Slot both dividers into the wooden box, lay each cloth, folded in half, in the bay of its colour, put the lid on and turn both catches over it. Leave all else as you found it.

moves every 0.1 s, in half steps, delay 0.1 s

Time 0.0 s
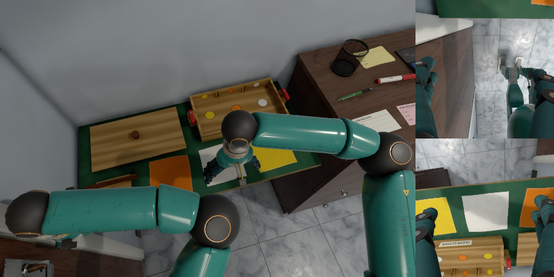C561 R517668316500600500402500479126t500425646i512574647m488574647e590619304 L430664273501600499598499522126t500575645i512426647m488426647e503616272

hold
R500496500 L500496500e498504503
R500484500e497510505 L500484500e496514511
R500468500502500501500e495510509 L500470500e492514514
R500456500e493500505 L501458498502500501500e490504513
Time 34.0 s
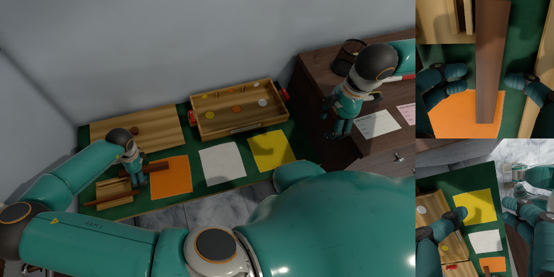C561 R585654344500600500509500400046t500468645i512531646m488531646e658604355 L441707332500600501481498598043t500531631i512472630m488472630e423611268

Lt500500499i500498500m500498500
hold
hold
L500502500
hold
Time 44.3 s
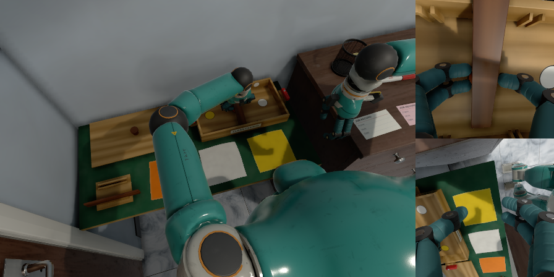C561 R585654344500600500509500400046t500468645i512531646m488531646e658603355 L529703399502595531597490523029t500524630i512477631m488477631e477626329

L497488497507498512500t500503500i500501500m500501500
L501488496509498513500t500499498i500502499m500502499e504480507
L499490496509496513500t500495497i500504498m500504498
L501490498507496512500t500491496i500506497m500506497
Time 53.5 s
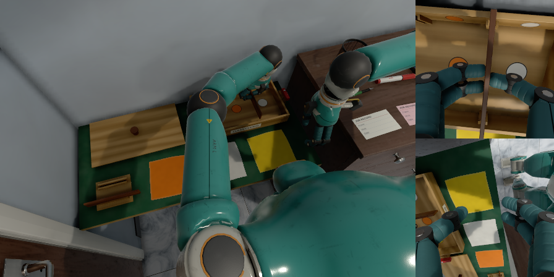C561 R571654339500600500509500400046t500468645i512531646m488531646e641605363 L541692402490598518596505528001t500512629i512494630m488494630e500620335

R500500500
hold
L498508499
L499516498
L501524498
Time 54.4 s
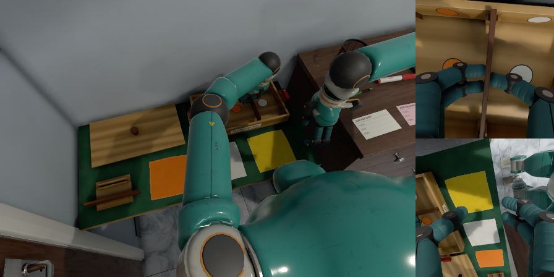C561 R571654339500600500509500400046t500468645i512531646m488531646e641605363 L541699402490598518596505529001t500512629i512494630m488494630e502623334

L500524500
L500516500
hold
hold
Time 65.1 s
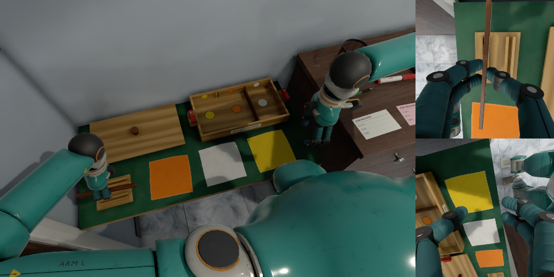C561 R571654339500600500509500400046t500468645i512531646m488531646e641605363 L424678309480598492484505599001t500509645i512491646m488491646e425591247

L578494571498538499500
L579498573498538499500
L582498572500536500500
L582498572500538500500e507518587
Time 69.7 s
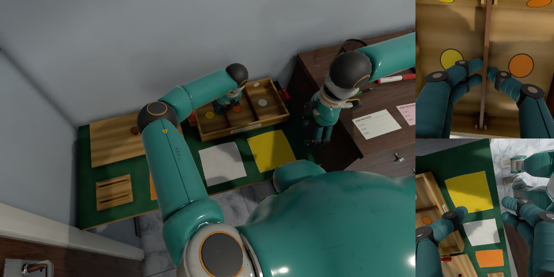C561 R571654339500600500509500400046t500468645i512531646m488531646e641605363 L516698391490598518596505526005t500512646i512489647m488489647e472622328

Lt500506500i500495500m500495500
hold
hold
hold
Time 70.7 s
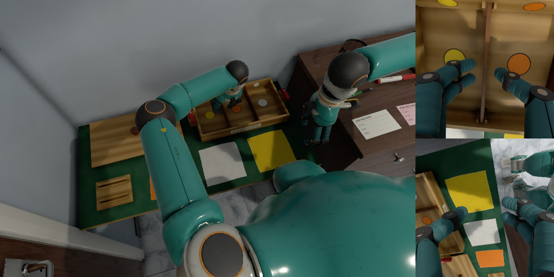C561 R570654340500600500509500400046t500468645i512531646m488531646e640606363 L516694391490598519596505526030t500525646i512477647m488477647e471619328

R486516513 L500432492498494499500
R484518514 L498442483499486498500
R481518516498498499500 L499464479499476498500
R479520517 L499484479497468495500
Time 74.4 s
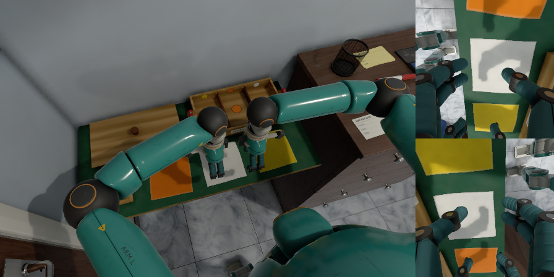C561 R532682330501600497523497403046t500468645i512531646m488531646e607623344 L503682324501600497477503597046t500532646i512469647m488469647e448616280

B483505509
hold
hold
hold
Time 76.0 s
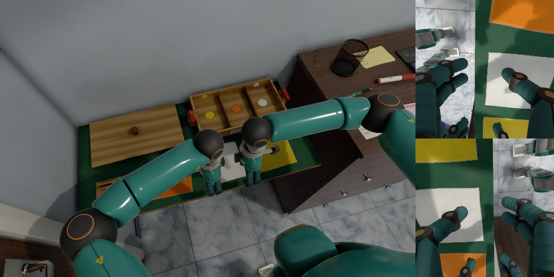C561 R530694325501600497525497403046t500468645i512531646m488531646e603629335 L502693316501600497474504597046t500532646i512469647m488469647e448622267

R500544504 L501538498
R501532503 L500530500
R500528500 L500526500
R499526502 L500524500
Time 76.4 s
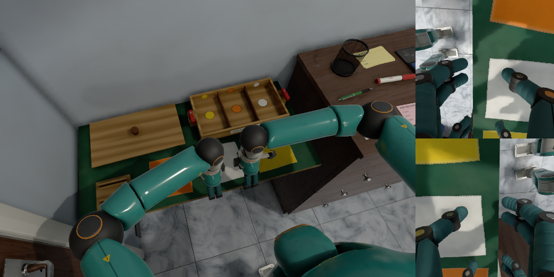C561 R530702325501600497526497403046t500468645i512531646m488531646e603633334 L502700316501600497474503597046t500532646i512469647m488469647e449626267

R499522502 L500522500
R500512500 L500514500
hold
R501504498
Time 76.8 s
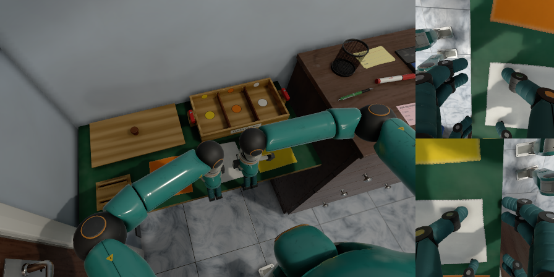C561 R530704326501600497525497403045t500468645i512531646m488531646e603635333 L503703316501600497474503597045t500532646i512469647m488469647e449627267

hold
hold
L500504500
L500506500
Rt500500501
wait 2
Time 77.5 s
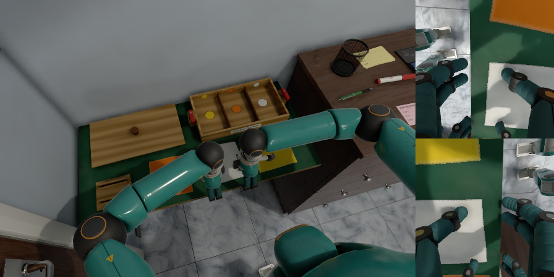C561 R530704326501600498525498403045t500468645i512531646m488531646e603635333 L502704316501600498474503597045t500532645i512469647m488469647e449628267

R501504492 L500504494
R504504484 L504504486
R506504476 L506504476
R509504469 L509504469
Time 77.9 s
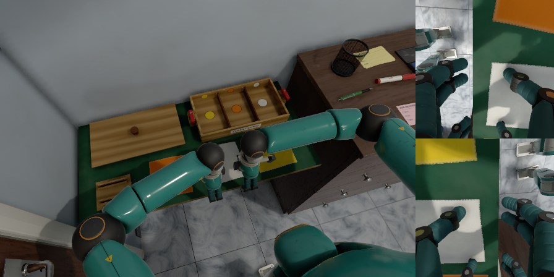C561 R530704324500600498525498403050t500464646i512531646m488531646e604635333 L503703314501600498474502597049t500535646i512469647m488469647e448628266

R510504465 L508504466
R512504466t500506499 L507504468t500496500
R509504473 L506504474t500495500
R506504481t500507499 L506504481t500494500
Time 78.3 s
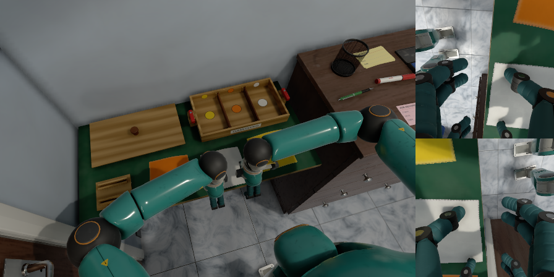C561 R532704318500600498526498403049t500465646i512531646m488531646e604636333 L504703309501600498474502597049t500536646i512469647m488469647e447628265

R505504487t500507499 L504504486
Lt500494499
Rt500506499 Lt500494499
hold
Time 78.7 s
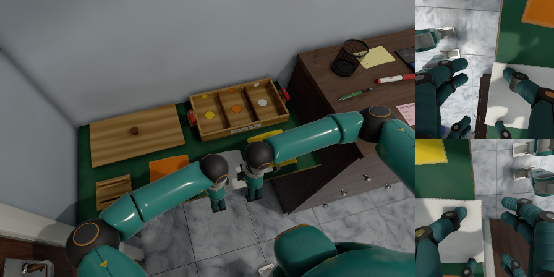C561 R532704316500600498526498403046t500468645i512531646m488531646e605636333 L505703307501600498474502597046t500532646i512469647m488469647e446628264

hold
R501494498t500505500 L500496496
R502486496 L500488496
R501490498506500500500t500501500 L500490500506500502500t500499500
R500500500516500504500t500497500 L500500500516500504500t500502500
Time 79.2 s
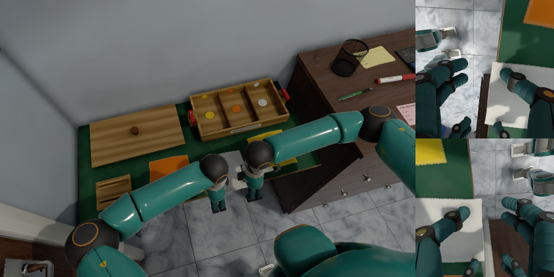C561 R533703316501600497526497403041t500472645i512531646m488531646e605636333 L505702306501600497474503597042t500529645i512469647m488469647e446628264

R501508498526500506500t500496500 L501508498526500506500t500503500
R501510498533500509500 L499510497533500509500
R499512497537500509500t500498500 L501512498538500512500
R501514498539500510500 L501514498541500511500
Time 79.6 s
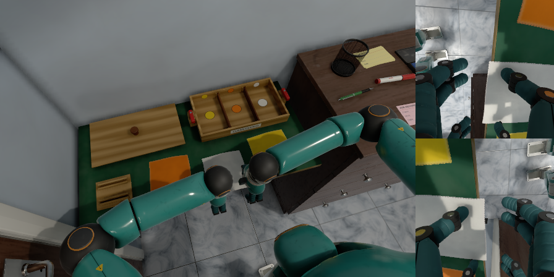C561 R533704316496599515526515405045t500469645i512531646m488531646e604635333 L505703307496599515475485596045t500531645i512469647m488469647e444628261

R501512498541500511500 L501514498541500511500
R501512498541500511500 L501512498539500510500e499530487
R500510500535500510500 L502508501535502510500
R499508502527500509500 L500508504529502508500
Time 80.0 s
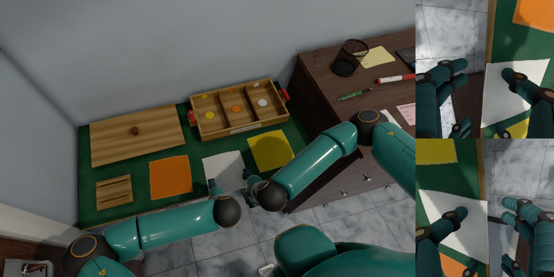C561 R532706317489589544523545414045t500468645i512531646m488531646e600639331 L505706307488590543476455586045t500532645i512469647m488469647e443634258

R496508514517500505500 L496508514517500505500
R493508523 L493508523
R493502527 L493500527502500501500
R494492524 L494492524
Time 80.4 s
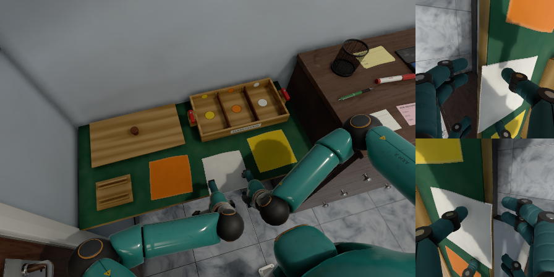C561 R531708320485582555521557421046t500468645i512531646m488531646e598640331 L504707311485582555479443579045t500532645i512469647m488469647e444638257

R497482512 L496482514
R498474504 L498474504
R499474502 L500472500
R499478502 L498476504e496480505
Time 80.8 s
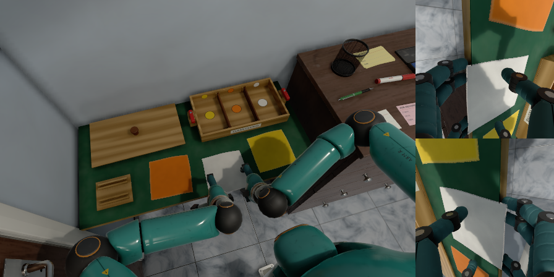C561 R531703323485582555521557421046t500468645i512531646m488531646e599637332 L503703313485582555479443579045t500532645i512469647m488469647e443635257

R501486503 L499488502e498484504
hold
R500500500
hold
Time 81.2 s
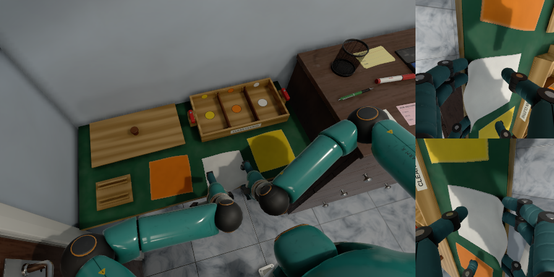C561 R531701323485582555521557421046t500468645i512531646m488531646e599635332 L503700314485582555479443579045t500532645i512469647m488469647e443633258

L500500500
Rt500504500i500495500m500495500 Lt500496500i500505500m500505500
L500498500
R501498498t500504500i500495500m500495500 L501498498t500496500i500506500m500505500
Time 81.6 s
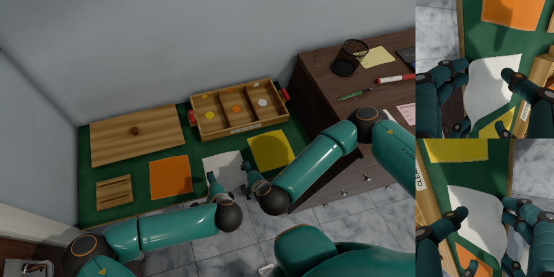C561 R531701323485582555521557421043t500470645i512530647m488529646e599635332 L503700313485582555479443579041t500530645i512471647m488471647e443633258

R501500498t500504500i500501500m500495500 Lt500496500i500506500m500505500
Rt500504500i500502500m500495500 L501502498t500496500i500506500m500505500
R501504498t500504500m500495500 L501504498t500496500i500506500m500505500
R502504496t500504500m500495500 L502504496t500496500i500506500m500505500
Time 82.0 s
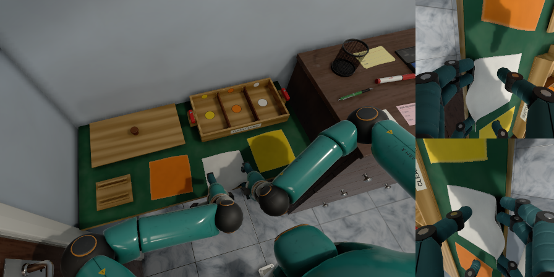C561 R531701323485582555521557421034t500475645i512529647m488523646e599635332 L503700313485582555479443579030t500525645i512478647m488477647e443633258

R502504494t500504500m500495500 L500504496t500496501i500506500m500505500
R500504494t500504500m500495500 L500504494t500496501i500506500m500505500
R500504494t500504500m500495500 L502504494t500495500i500506500m500505500
R502504494t500504500m500495500 L502504494t500494500i500506500m500505500
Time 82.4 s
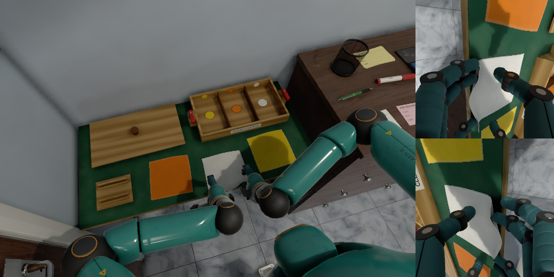C561 R531702321485582555521557421027t500479645i512529647m488517646e599636332 L503701312485582555479443579019t500520646i512485647m488483647e443634258

R502504494t500504500m500495500 L502504494t500494500i500506500m500506500
R500504494t500504500m500495500 L500504494t500494500i500506500m500506500
R500504494t500504500m500495500 L500504494t500494500i500506500m500506500
R502504494t500504500m500495500 L500504496t500494500i500506500m500506500
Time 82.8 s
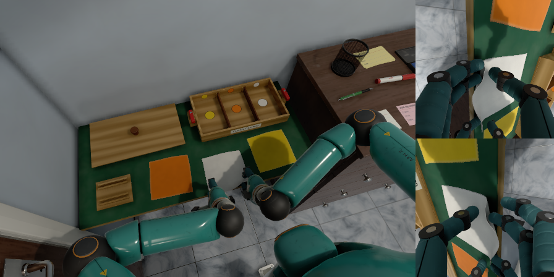C561 R531703320485582555521557421018t500485645i512529647m488511647e598637331 L504702311485582555479443579004t500512646i512493647m488490647e443635257

R502504496t500504500m500495500 L502504496t500494500i500506500m500506500
R502504496t500504500m500495500 L502504496t500494500i500506500m500506500
Rt500504500m500495500 Lt500494499i500504499m500506499
R499494502t500504500m500495500 L499494502t500494499m500505499
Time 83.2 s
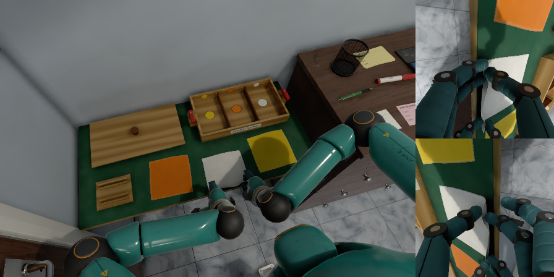C561 R532703319485582555521557421012t500489645i512529647m488506647e598638331 L504703310485582555479443579000t500507646i512497648m488495647e443635257

R497480507t500504500m500495500 L499482508t500494497i500506497m500505498
R496468514t500504500 L496468514t500490495i500509496m500508496
R495460517t500505500 L495458517t500487493i500512494m500510495
R496460520t500505500 L495458517t500488494i500511495
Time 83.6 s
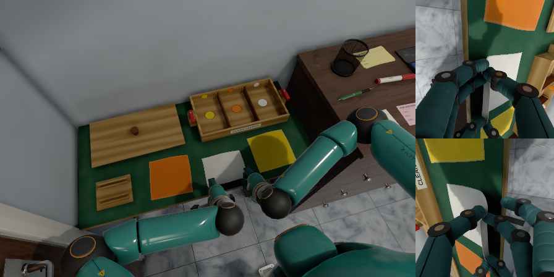C561 R531697322485582555521557421007t500493646i512529647m488503648e599634333 L503696312485582555479443579000t500505645i512498647m488497647e442632258

R496466516t500506500 L497466516e496472509
R498476510t500504498i500497500m500494498 L498478510e497478507
Rt500508496i500493499m500490496 L498488504
R499496502t500512493i500490498m500487494 L499496502
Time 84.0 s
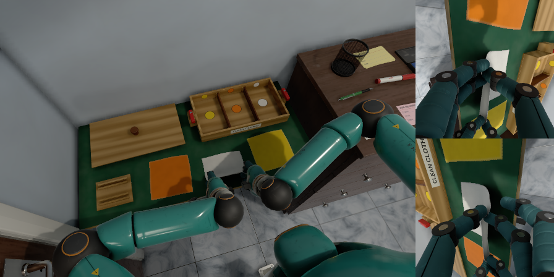C561 R530692324485582555521557421004t500495646i512527647m488504648e600630334 L503691315485582555479443579000t500505645i512498647m488497647e442627259

Ri500491498
hold
Ri500497501
Ri500497501
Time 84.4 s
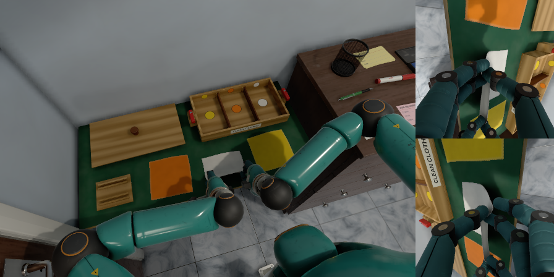C561 R530692324485582555521557421000t500497645i512519645m488504648e599630334 L503691315485582555479443579000t500505645i512498647m488497647e442627259

Ri500497501
Ri500495500
Ri500495499
Ri500494499
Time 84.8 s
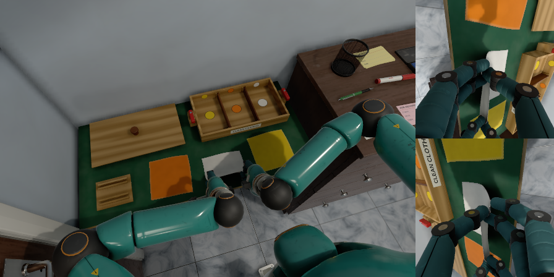C561 R530692324485582555521557421000t500497645i512515646m488504648e599630334 L503691315485582555479443579000t500505645i512498647m488497647e442627259

Ri500494499
Ri500495499
Ri500494499
Ri500494498
Ri500494498
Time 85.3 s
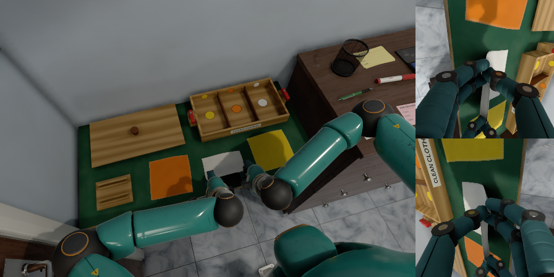C561 R530692324485582555521557421000t500496645i512508645m488504648e599630334 L503691315485582555479443579000t500505645i512498647m488497647e442627259

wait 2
R499480508496504500500 L497480512496502500500
R495458517488508502500 L493456527493506501500
R492434529484512502500 L488432545490512502500
R494424534481516503500 L486424553488516503500
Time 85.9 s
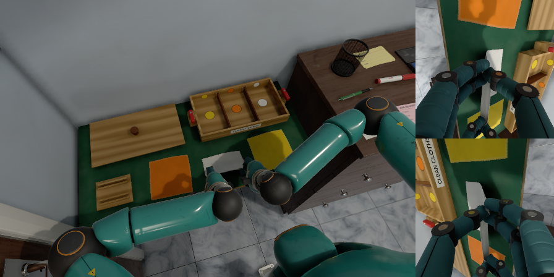C561 R530688326486584552519554418000t500496645i512507645m488504648e600628335 L502687317486583554481445581000t500505645i512498647m488497647e442623260

R495430533481524505500 L486430559487522505500e505432513
R495448526480532507500 L490448559486530507500e509444515
R495462522477536508500 L492460560485534509500
R496468520476536510500 L495466559485536509500
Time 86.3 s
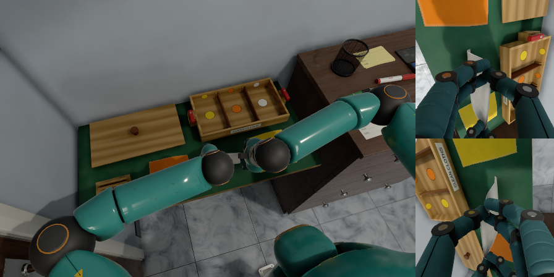C561 R529673333492591540498540408000t500497645i512507645m488503648e603620336 L499672331491588546500454589000t500505645i512498647m488497647e443608263

R496472520477536512500 L499470560486536512500
R496474520479538515500 L500474561488536512500
R493476521480538516500 L500474561487536514500
R493476523481536518500 L501474559489538515500
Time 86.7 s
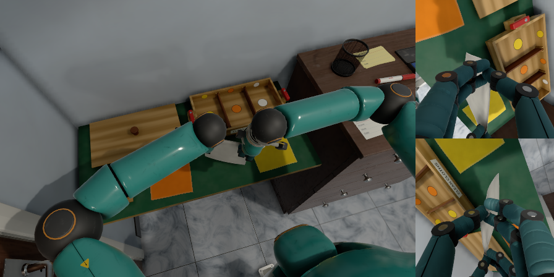C561 R528667336492596528473525407000t500497645i512507645m488503648e604620337 L499666342495592540524462589000t500505645i512498647m488497646e448604268

R491476522483536519500 L506474559491538516500
R491476522483538519500 L506474559491536516500
R489476521485538520500 L508474558493536517500
R489476521489536521500 L509476556496536516500
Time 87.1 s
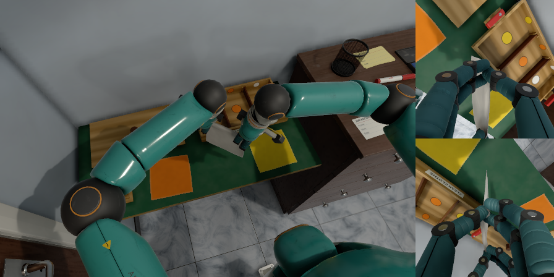C561 R525662341485597518445507417000t500497645i512507645m488503648e607621337 L500661355495594534552473581000t500505645i512498647m488497646e457601276

R489478521491534520500 L510478550498534514500
R488480519492532518500 L508478542498530514500
R490484513496524516500 L508484534499522513500
R494490510496514514500 L506490522500516511500
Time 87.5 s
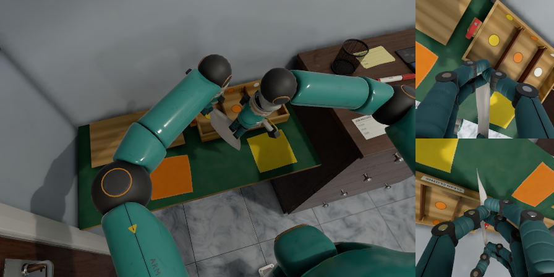C561 R522657346474595516424490435000t500497645i512507645m488503648e609622337 L502656367493594533574483565000t500505645i512498647m488498646e470599283

R498496506497506507500 L502496510
hold
L499498502500500500500
hold
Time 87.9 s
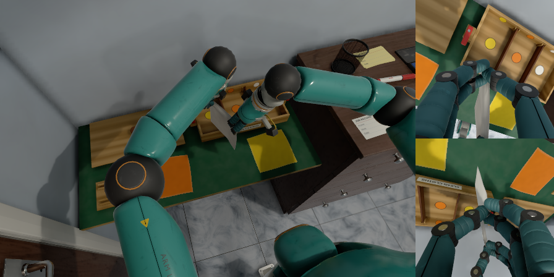C561 R522656347471594516422486439000t500497645i512507645m488503648e610623337 L503655369491594533578486561000t500505645i512498647m488498646e472599284

L500500500
hold
B502500497
B507499488
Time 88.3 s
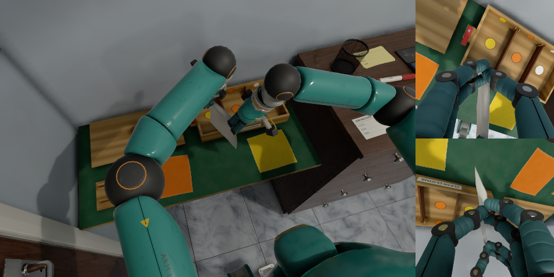C561 R522656347471594516422486439000t500497645i512507645m488503648e610623337 L503655369491594533578486561000t500505645i512498647m488498646e472599285

B515498472
B524497456
B531495443
B535494435
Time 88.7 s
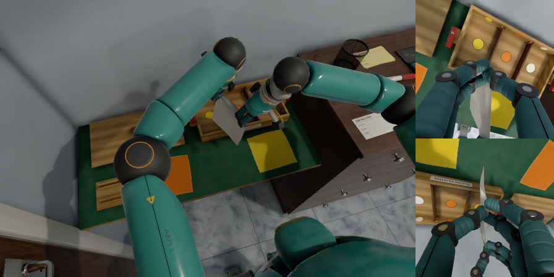C561 R529656354472594518418486445000t500497645i512507645m488503648e617623338 L512654378494594534582486555000t500505645i512498647m488498646e475599296

B537494431
B537494432
B534494437
B529495447
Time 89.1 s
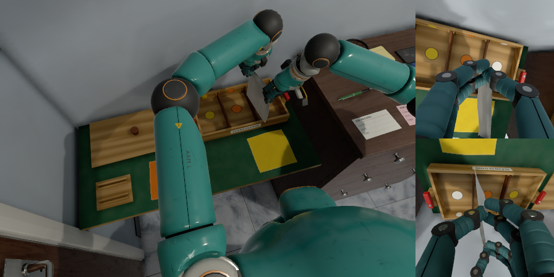C561 R553656375476594523408486462000t500497645i512507645m488503648e635623341 L541655401501594534592486537000t500505645i512498647m488498646e488599328

B521497460
B513498476
hold
hold
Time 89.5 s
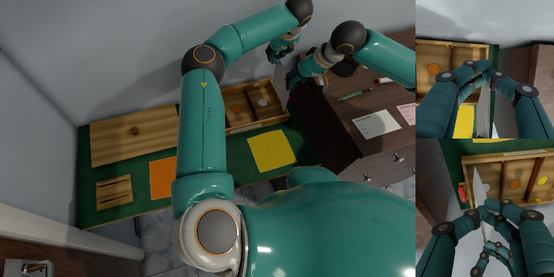C561 R570656385479594526404486474000t500497645i512507645m488503648e647623341 L561655413505594533596486526000t500504645i512498647m488498646e499599347

hold
hold
hold
hold
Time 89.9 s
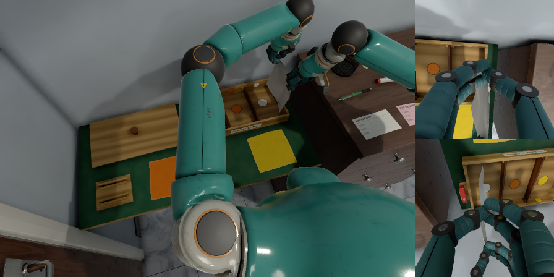C561 R569656384479594526404486474000t500497645i512507645m488503648e647623340 L561655412505594534596486526000t500504645i512498647m488498646e499599346

hold
hold
hold
hold
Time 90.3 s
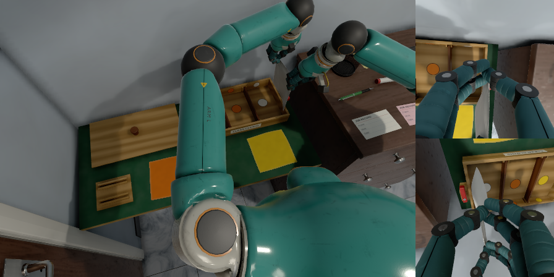C561 R569656384479594526404486474000t500497645i512507645m488503648e647623341 L561655412505594534596486525000t500504645i512498647m488498646e499599347

hold
hold
hold
hold
